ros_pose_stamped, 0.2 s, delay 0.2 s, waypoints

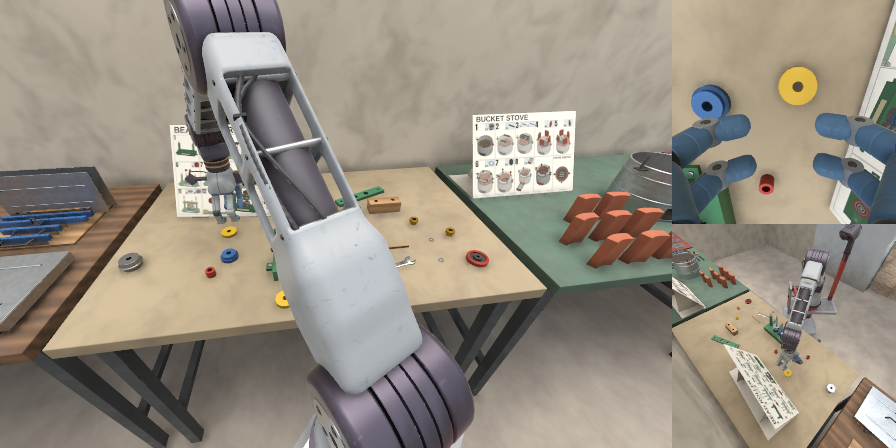R 896 -237 80, -1 0 -100, 68 -73 -1, 48, tips 18 -33 132, 18 31 131, -18 31 130, -18 -31 130. Head -56 37. Camera 283 118 530, 45 -66 -60, -82 -57 0
pose: {position: {x: 0.8963, y: -0.2374, z: 0.0802}, orientation: {x: -0.931, y: -0.364, z: 0.006, w: 0.000}}
gripper: {position: 0.0481}
thumb: {thumb_x: 0.0184, thumb_y: -0.0327, thumb_z: 0.1319}
index: {index_x: 0.0184, index_y: 0.0314, index_z: 0.1306}
middle: {middle_x: -0.0184, middle_y: 0.0315, middle_z: 0.1304}
ring: {ring_x: -0.0184, ring_y: -0.0313, ring_z: 0.1301}
head: {pan: -0.969, tilt: 0.646}

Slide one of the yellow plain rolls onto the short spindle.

pose: {position: {x: 0.9366, y: -0.2291, z: 0.0462}, orientation: {x: -0.930, y: -0.367, z: 0.005, w: 0.001}}
gripper: {position: 0.0477}
thumb: {thumb_x: 0.0184, thumb_y: -0.0317, thumb_z: 0.1309}
index: {index_x: 0.0184, index_y: 0.0314, index_z: 0.1296}
middle: {middle_x: -0.0184, middle_y: 0.0323, middle_z: 0.1301}
ring: {ring_x: -0.0184, ring_y: -0.0319, ring_z: 0.1300}
head: {pan: -0.966, tilt: 0.646}
